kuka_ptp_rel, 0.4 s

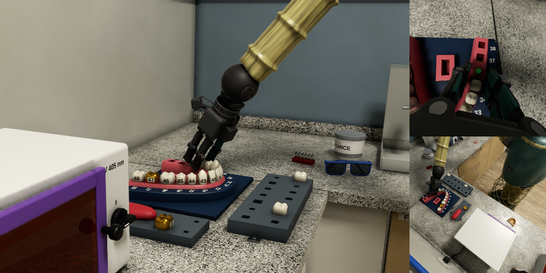R joints 131 17 16 100 -87 -18 70, 882 -215 69, 51 3 -86, 6 -100 0, 37. Torso joints 666. Base. Camera 117 578 380, 67 -71 -23, -72 -69 2

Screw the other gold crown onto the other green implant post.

PTP_REL {A1 1.30, A2 1.06, A3 1.26, A4 0.15, A5 3.67, A6 -2.08, A7 -3.93}
